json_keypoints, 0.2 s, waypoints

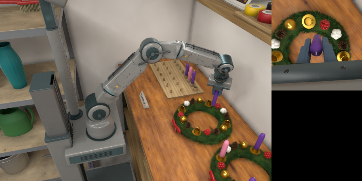R 704 -16 174, 16 21 -97, 80 -60 0, 21. Base. Camera 85 -814 909, 16 78 -61, 97 -22 -2
{"arm": {"points": [685.0, -40.9, 289.7, 687.1, -3.1, 173.9, 720.2, -28.0, 173.8]}, "base": [0.0, 0.0, 0.000]}

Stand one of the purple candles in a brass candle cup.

{"arm": {"points": [680.7, -97.1, 289.7, 684.8, -60.8, 173.7, 715.1, -85.1, 173.7]}}
